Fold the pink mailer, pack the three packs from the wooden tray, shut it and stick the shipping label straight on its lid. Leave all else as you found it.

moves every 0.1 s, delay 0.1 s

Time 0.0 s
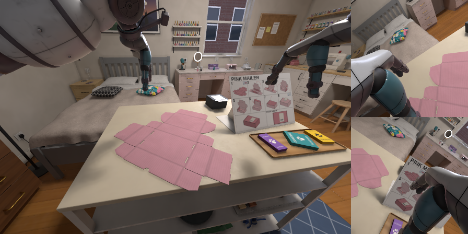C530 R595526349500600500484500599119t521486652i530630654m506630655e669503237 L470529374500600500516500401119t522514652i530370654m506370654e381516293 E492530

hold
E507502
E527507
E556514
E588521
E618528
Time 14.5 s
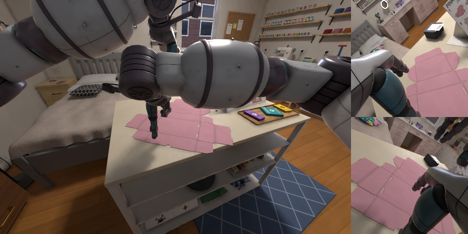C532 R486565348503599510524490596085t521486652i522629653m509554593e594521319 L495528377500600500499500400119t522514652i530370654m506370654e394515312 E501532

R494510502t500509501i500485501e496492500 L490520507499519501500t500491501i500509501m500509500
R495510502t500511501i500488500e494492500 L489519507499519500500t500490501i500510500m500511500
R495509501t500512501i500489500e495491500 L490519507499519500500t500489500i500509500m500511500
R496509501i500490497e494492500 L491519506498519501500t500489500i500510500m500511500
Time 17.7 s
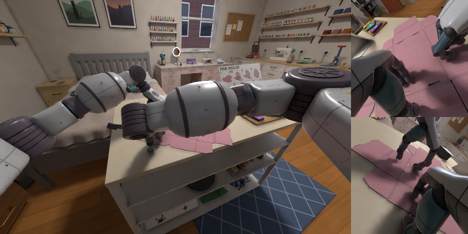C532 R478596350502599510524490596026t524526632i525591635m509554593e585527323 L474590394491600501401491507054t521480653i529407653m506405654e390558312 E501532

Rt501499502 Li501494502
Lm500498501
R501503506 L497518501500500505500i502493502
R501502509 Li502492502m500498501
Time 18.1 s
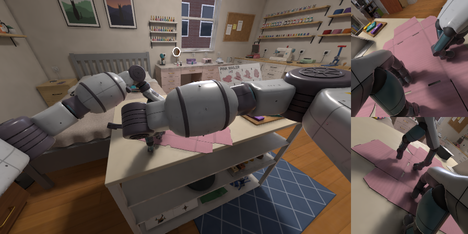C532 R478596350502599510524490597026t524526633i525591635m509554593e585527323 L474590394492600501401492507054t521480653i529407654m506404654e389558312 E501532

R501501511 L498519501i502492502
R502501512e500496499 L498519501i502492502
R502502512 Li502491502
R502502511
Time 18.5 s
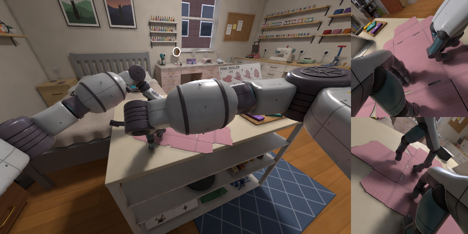C532 R479595353502599510524490596027t524525634i525591635m509554593e586526323 L474590394492600501401492507055t521480653i530406654m506404655e390558312 E501532

Li502490501m499499500
R502503508t501503499
Rt501504498 Li502490501
R502504507t501505497 Li502489501
Rt500506497
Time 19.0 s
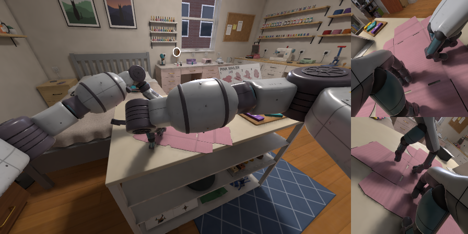C532 R479595355502599510524490597030t524522635i525591635m509554593e586526323 L474590394492600501401492507056t521480653i530406655m505403655e390558313 E501532

R502503509t500507496
R502502510 Li502489501
R502499510t500508496 Li503488501m500501500
R503497510t500509495
R503494511
R502492511t500510495
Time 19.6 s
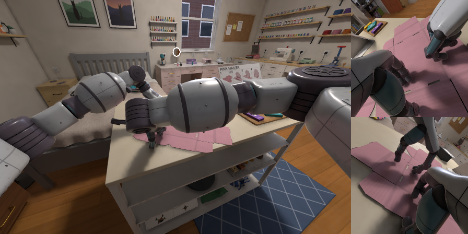C532 R479595355502599510524490597030t524522635i525591635m509554593e586526323 L474590395492600501401492506056t521480653i529405655m505403655e390558312 E501532

R502490511t500510495
R503490512t501510494e503490498
R504489514
R504487517t501511494
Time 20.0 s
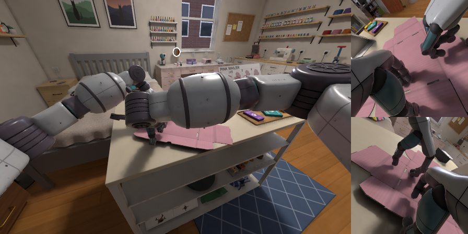C532 R480590356502599510524490597029t524523634i525591635m509554593e587523322 L474590395492600501401492506057t521480653i529403654m505404655e390558312 E501532

R505486520
R506489522 Li504491501
R506492523500501500500t501508497
R505495521t501505500
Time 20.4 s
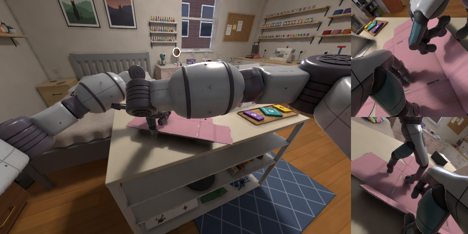C532 R481582361502599510524489597023t524529629i525591635m509554593e588520321 L474590395492600502401492506057t521480653i529403654m505404655e389558313 E501532

R504498516t501503502 Li504491501
R502500509t500497504
R500498502t500493504e499494499 Lm501500500
R498498495501500500500
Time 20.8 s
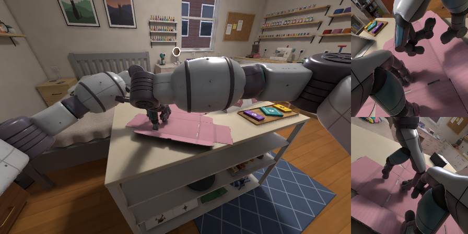C532 R482580365503599510524490596019t525533630i525591635m509554593e589519320 L474590394492600501401492506056t521480653i530404654m505404655e389558312 E501532

R495501484503500499500t500495502
R492507474504500499500
R491516472506500498500e488501504
R492525476507500497500e484506506
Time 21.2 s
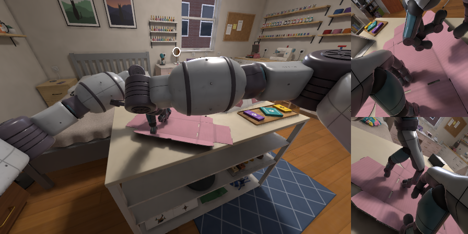C532 R481580359503599514524486596026t524526633i525591635m509554593e587518321 L474590394492600501401492506056t521480653i530404654m506404655e389558312 E501532

R496528487507500498500e486509505 Li503491502e500500501
R499527499504500499500
R503516512499500500500 Li503491502m499500500
R505508520495500501500
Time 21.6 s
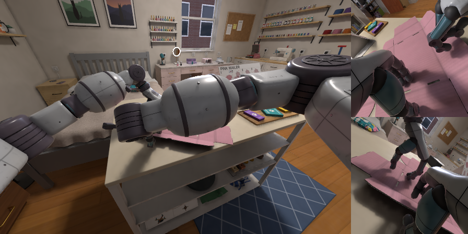C532 R479589353505597524524476594027t524525633i525591635m509554593e583521322 L474590394492600501400492506056t521480653i530404655m506404655e389557312 E501532

R506498523491500502500
R505494521489500503500e513498496 Li502491501
R503495514
R502498507497500501500
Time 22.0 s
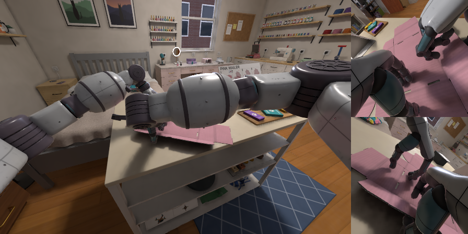C532 R480590360503599513524487596027t524525634i525591635m509554593e587523322 L474590394492600501400492506056t521480653i530404655m505404655e389557312 E501532

R500501503
hold
Rt499501499
R501500504
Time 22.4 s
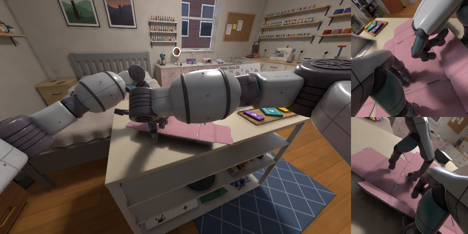C532 R481589361503599510524489596027t525525634i525591635m509554593e588522321 L474590394492600501400492506056t521480653i530404655m505404655e389557312 E501532

R503494510
R507487517
R513486519
R519489518t499502499e517492493
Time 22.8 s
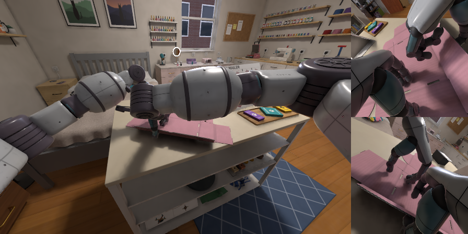C532 R482586364503599510524489596027t524525633i525591635m509554593e589521321 L474590394492600501400492506056t521480653i530404655m505404655e389557312 E501532

R526493514e522494491
R530496512e528497489
R532500512e528502489 Li503491500
R530502514e526501489
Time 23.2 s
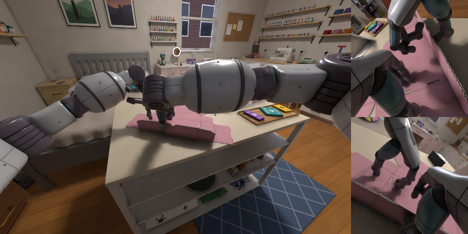C532 R491582369503599510524489596027t525525633i525591635m509554593e597519318 L474590394492600501400492506056t521480653i530403655m505404655e389557312 E501532

R527507517t498502500
R523510521 Li503491501
R516514522 Lm501500500
R509515521 Li503492502
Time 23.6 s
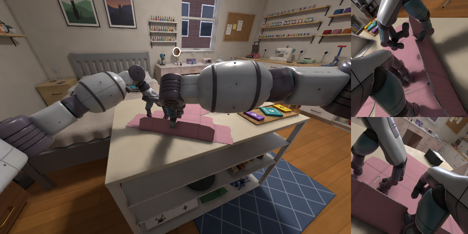C532 R502583375503599510524489596026t524525633i525591635m509554593e606521314 L474590394492600501401492506056t521480653i530403654m505404654e389557312 E501532

R504511514
Rt499502499
hold
Rt501503499
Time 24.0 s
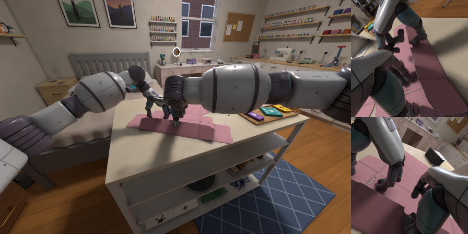C532 R504586379503599510524490596027t523525633i525591635m509554593e607523314 L474590395492600501400492506056t521480653i529403654m506404654e389557312 E501532

hold
Li504493502
hold
Rt501503499
Rt502504499
hold
R501505505 Li504493501
R499500496e500494499
R496496486t502504499e502492498 Li504493500
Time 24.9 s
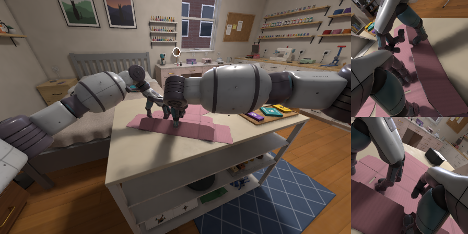C532 R504585379503599510524490596027t524525633i525591635m509554593e607523314 L474590395492600501400492506056t521480653i530404655m506404654e389557312 E501532

R496495478e502494498
R497499475e502495498
R498504474 Li503493501
R499506475498500500500t500499500 L499516498
